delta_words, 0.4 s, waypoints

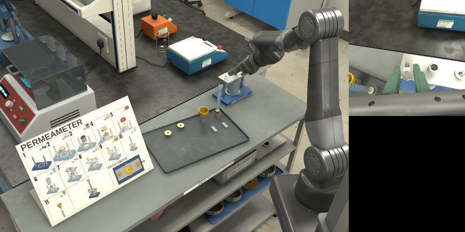R 268 967 1436, -58 70 42, 59 0 81, 23. Base. Camera 1140, 1 65 76, 100 -1 0

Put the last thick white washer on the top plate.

R left 25 down 16 away 17 tipaway 0 close 22 B500500500
